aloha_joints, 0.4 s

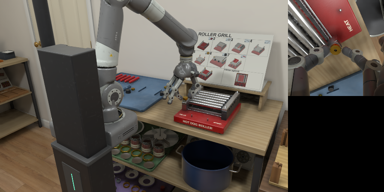R joints 9 7 -15 122 -14 61 170, 441 -163 123, 0 0 -100, -85 53 1, 27, tips 0 -27 175, 30 99 174, 0 24 178, -30 99 175. Torso joints 697. Base. Camera -592 -725 620, 72 58 -39, 61 -79 -5
[0.158, 0.117, -0.263, 2.128, -0.243, 1.060, 2.973, 0.18, 0.000, -0.027, 0.175, 0.030, 0.099, 0.174, 0.000, 0.024, 0.178, -0.030, 0.099, 0.175, 0.697, 0.000, 0.000, 0.000]

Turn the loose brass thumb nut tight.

[0.255, 0.187, -0.176, 2.056, -0.266, 1.174, 2.921, 0.19, 0.000, -0.028, 0.175, 0.030, 0.122, 0.159, 0.000, 0.025, 0.178, -0.030, 0.122, 0.158, 0.697, 0.000, 0.000, 0.000]
